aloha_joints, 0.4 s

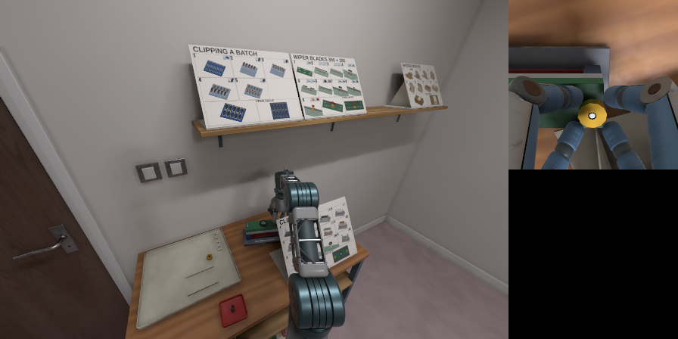R joints 49 -24 42 73 1 65 128, 600 -328 916, 0 0 -100, -90 -44 1, 37, tips 0 -28 156, 28 0 157, 0 28 157, -28 0 157. Torso joints 587. Base. Camera 22 121 1590, 80 -40 -45, -45 -89 0
[0.853, -0.417, 0.740, 1.273, 0.011, 1.132, 2.241, 0.23, 0.000, -0.028, 0.156, 0.028, 0.000, 0.157, 0.000, 0.028, 0.157, -0.028, 0.000, 0.157, 0.587, 0.000, 0.000, 0.000]

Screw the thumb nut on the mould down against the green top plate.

[0.947, -0.537, 0.769, 1.223, -0.005, 1.150, 1.320, 0.25, 0.000, -0.029, 0.157, 0.030, 0.000, 0.157, 0.000, 0.030, 0.157, -0.030, 0.000, 0.158, 0.586, 0.000, 0.000, 0.000]
